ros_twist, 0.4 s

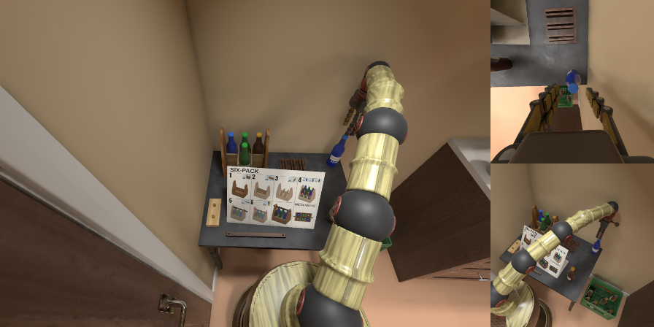R 712 -456 1054, -1 1 -100, 98 -20 -1, 61. Base. Camera 54 171 1764, 60 -11 -80, -18 -98 0

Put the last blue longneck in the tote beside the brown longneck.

twist: {linear: {x: -0.005, y: -0.023, z: -0.058}, angular: {x: 0.00, y: 0.00, z: 0.00}}
gripper: {position: 0.056}
cmd_vel: {linear: {x: 0.000, y: 0.000}, angular: {z: 0.000}}
